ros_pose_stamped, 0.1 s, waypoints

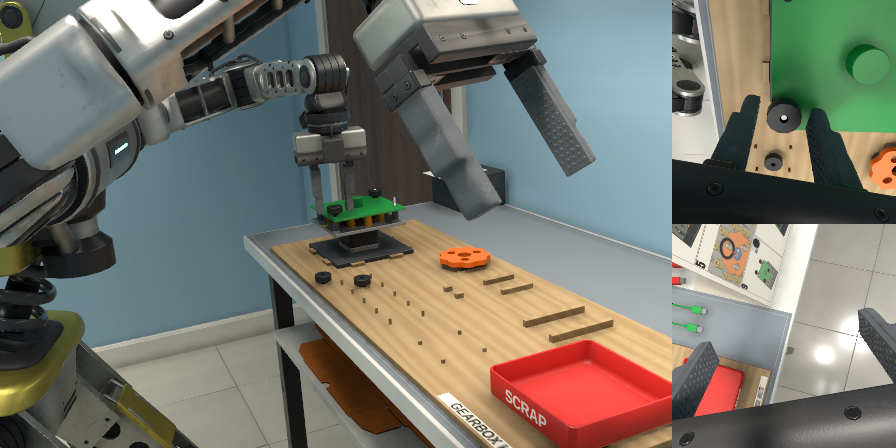R 470 -514 289, 37 -41 -83, -74 -67 0, 110. L 395 175 109, 0 0 -100, 100 9 0, 38. Base. Camera 328 -906 378, 6 96 -27, 99 -9 -8
right_pose: {position: {x: 0.4700, y: -0.5136, z: 0.2886}, orientation: {x: 0.875, y: -0.389, z: 0.264, w: 0.118}}
right_gripper: {position: 0.1100}
left_pose: {position: {x: 0.3954, y: 0.1753, z: 0.1088}, orientation: {x: -0.674, y: -0.738, z: 0.000, w: 0.001}}
left_gripper: {position: 0.0377}
base: {forward: 0.0000, left: 0.0000, turn_left: 0.000}

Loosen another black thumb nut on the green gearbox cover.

right_pose: {position: {x: 0.4700, y: -0.5136, z: 0.2887}, orientation: {x: 0.875, y: -0.388, z: 0.264, w: 0.117}}
left_pose: {position: {x: 0.3954, y: 0.1754, z: 0.1083}, orientation: {x: -0.745, y: -0.667, z: 0.000, w: 0.001}}
left_gripper: {position: 0.0344}
base: {forward: -0.0004, left: 0.0000, turn_left: 0.000}
